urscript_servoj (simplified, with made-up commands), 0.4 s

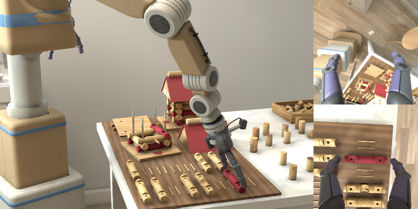R joints 60 57 -124 68 -12 -11 -140, 371 -554 46, 34 -15 -93, -39 -92 0, 126, tips 0 -72 146, 0 71 147. L joints 107 46 -123 127 -66 -3 -3, 299 300 270, 0 0 -100, 98 17 0, 126, tips 0 75 146, 0 -74 147. Torso joints 645. Base. Camera -611 -1517 658, 57 77 -29, 80 -60 -1
right: servoj([1.0424, 0.9995, -2.1693, 1.1833, -0.2019, -0.1915, -2.4365])
right: rq_move(0)
right: set_thumb([0.000, -0.072, 0.146])
right: set_index([0.000, 0.071, 0.147])
left: servoj([1.8704, 0.8051, -2.1528, 2.2230, -1.1559, -0.0544, -0.0479])
left: rq_move(0)
left: set_thumb([0.000, 0.075, 0.146])
left: set_index([0.000, -0.074, 0.147])
set_torso([0.645])
set_base([0.000, 0.000, 0.0000])

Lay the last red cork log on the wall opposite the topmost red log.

right: servoj([0.9712, 0.9348, -2.1621, 1.0742, -0.1588, -0.1555, -2.4182])
right: rq_move(1)
right: set_index([0.000, 0.070, 0.147])
set_base([0.000, 0.000, -0.0003])
